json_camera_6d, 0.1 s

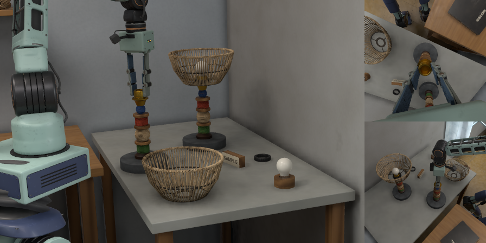R -134 -103 1918, 5 97 23, -83 -9 56, 37. Base. Camera 1350, -4 -97 -24
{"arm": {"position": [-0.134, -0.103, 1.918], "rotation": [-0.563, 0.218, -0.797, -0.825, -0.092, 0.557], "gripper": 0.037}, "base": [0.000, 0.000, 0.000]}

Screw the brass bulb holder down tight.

{"arm": {"position": [-0.134, -0.105, 1.918], "rotation": [-0.563, 0.218, -0.797, -0.825, -0.092, 0.557], "gripper": 0.049}, "base": [0.000, 0.000, 0.000]}
